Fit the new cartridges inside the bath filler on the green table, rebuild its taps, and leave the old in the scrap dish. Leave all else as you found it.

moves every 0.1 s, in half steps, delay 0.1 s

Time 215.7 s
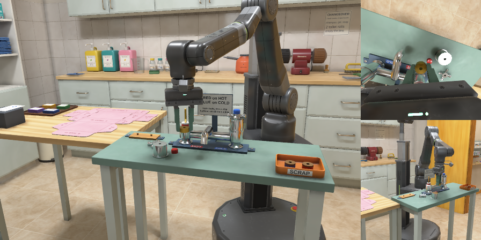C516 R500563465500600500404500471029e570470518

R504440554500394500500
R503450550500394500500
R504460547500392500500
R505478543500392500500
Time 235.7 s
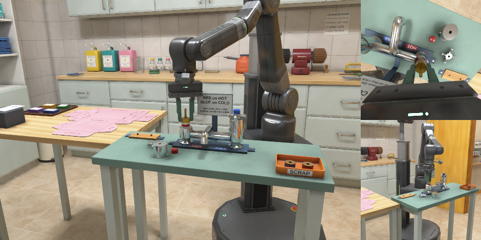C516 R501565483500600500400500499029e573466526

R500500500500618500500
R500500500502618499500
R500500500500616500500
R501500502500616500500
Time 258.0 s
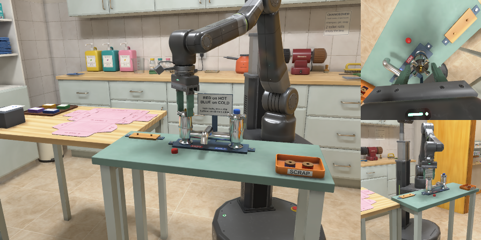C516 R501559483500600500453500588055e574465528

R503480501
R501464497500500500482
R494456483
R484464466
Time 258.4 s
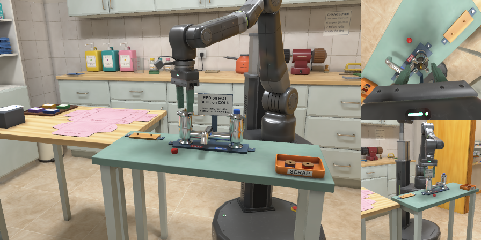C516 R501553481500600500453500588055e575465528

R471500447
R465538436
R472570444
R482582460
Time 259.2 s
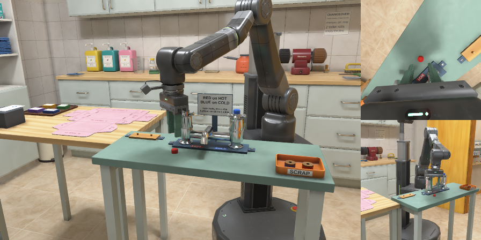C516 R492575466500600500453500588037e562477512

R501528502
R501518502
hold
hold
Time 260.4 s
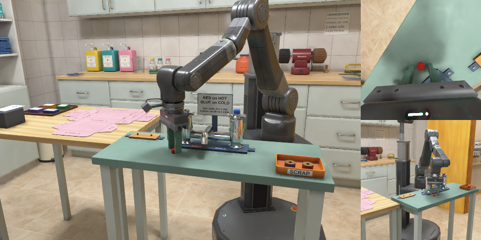C516 R492585466500600500453500588037e559480510

hold
hold
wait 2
R503478501
R503454501
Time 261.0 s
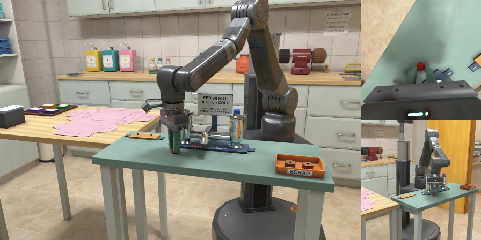C516 R492585466500600500453500588021e559479510

R503422503
R505402507
R510390518
R516390528
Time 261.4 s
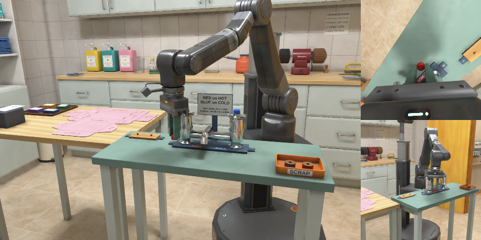C516 R492571466500600500453500588021e563475514

R523402541
R528420549
R533452556500500500500
R532480554
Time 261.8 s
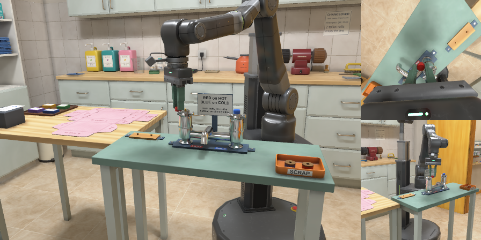C516 R497549475500600500453500589021e574466526

R523510541
R512530523
R506532511
R505522502
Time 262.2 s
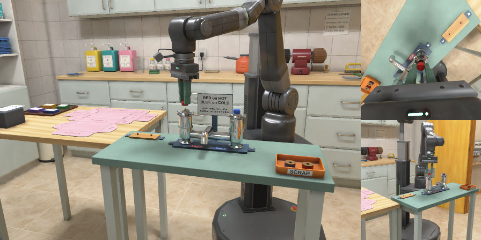C516 R501552483500600500454500589021e576465529

R504510501
hold
hold
hold
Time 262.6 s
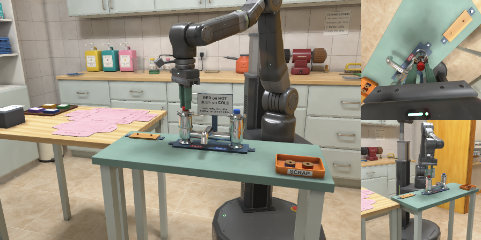C516 R501554483500600500453500589021e576465529

R501514502
R501528502
R503528501
R503526501
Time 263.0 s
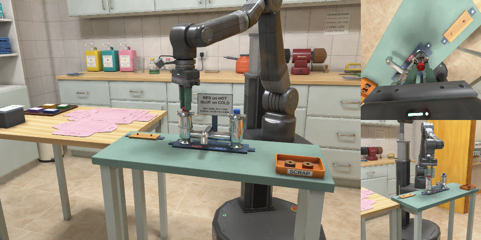C516 R501555483499600499453500588022e576465529

hold
hold
R503508501
R503496501
R503494501
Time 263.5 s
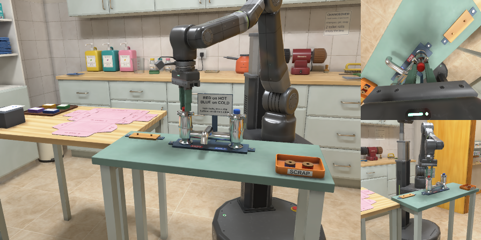C516 R501556483499600500453500589021e575465529

hold
R501492502
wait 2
R503494501
R503496501500500500516
hold
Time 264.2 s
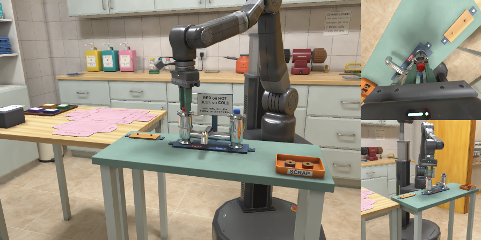C516 R501556483500600500454500589021e576465529

hold
hold
R501498502500500500540
R501478502500500500540
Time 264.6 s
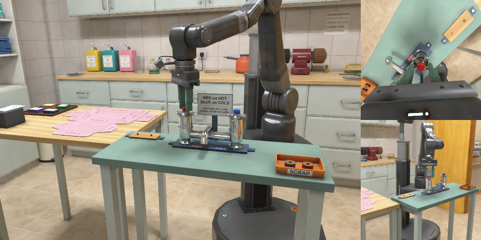C516 R501555483500600500454500589058e576465529

R503454501500500500540
R502424499501500502533
R502410499
R503418501
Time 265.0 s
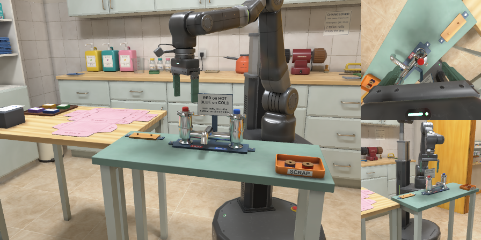C516 R501541483499600500454500589110e578463531

R501440502
R501468502
hold
hold
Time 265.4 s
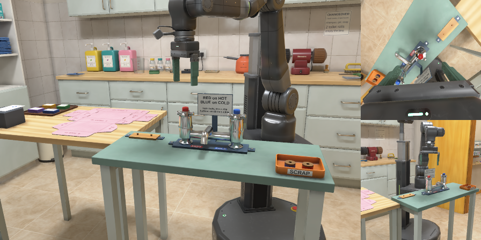C516 R501533483499600500454500589110e579463532

hold
hold
hold
R502500499
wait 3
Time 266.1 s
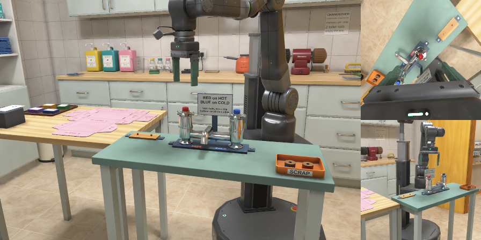C516 R501533483500600500454499589110e579463532

hold
hold
hold
hold
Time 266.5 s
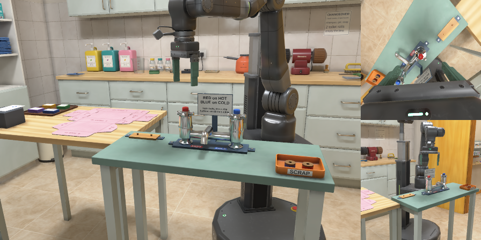C516 R501533483499600500454500589110e579463532

hold
hold
hold
hold
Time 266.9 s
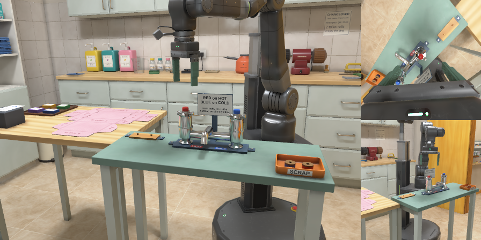C516 R501533483499600500454500589110e579463532

done
